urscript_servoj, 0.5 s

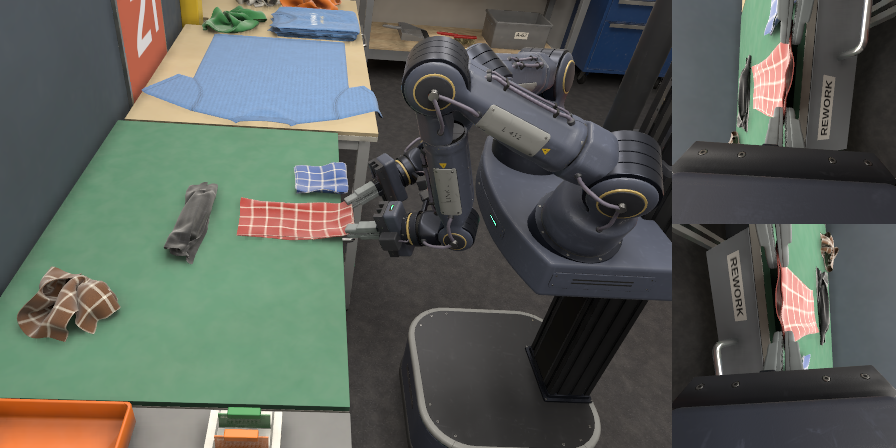R joints -50 92 -42 129 3 -85 -48, 458 -54 763, 84 37 -40, 43 0 90, 3. L joints -15 73 -12 129 -8 -83 -92, 459 50 764, 84 -38 -40, -43 0 -90, 3. Torso joints 475. Base. Camera 551 904 1443, -5 -79 -61, -100 1 7
servoj([-0.8763, 1.6005, -0.7270, 2.2579, 0.0589, -1.4873, -0.8349]) # right
rq_move(249) # right
servoj([-0.2646, 1.2718, -0.2117, 2.2558, -0.1473, -1.4402, -1.5990]) # left
rq_move(249) # left
set_torso([0.475])
set_base([0.000, 0.000, 0.0000])

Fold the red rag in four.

servoj([-0.9689, 1.2328, -0.8587, 2.3785, -0.4320, -1.0444, -0.6222]) # right
rq_move(255) # right
servoj([-0.3335, 0.9038, -0.1750, 2.3721, -0.1051, -0.8356, -1.4843]) # left
rq_move(255) # left
